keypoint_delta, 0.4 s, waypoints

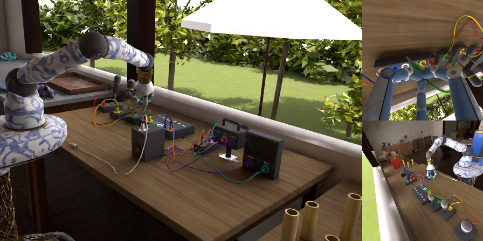R -159 453 1634, -7 88 47, -27 -47 84, 1, tips 0 -9 130, 8 2 133, -9 1 133. Base. Camera 1376, 1 31 95, 100 -5 0

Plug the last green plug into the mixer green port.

R554517536473457563479453550t500504497i486495490m514496490 B500500500
